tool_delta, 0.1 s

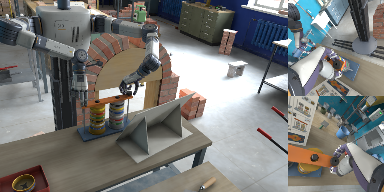R -242 640 1041, 0 100 0, 25 0 -97, 41, tips 15 19 124, 23 74 125, 6 74 125, -10 40 63, -22 40 57. L -19 641 1176, 1 100 1, 100 -1 -7, 41, tips 15 -19 124, 24 -75 126, 6 -74 125, -10 -40 63, -21 -39 59. Base. Camera 856, 5 49 87, 100 -10 0

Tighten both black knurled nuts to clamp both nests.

R499500500500500434500t500500500i500501500m500500500r500500501l501500501 L500499500501499434499t500500500i500499500m500500500r500500501l500500501 B500500500
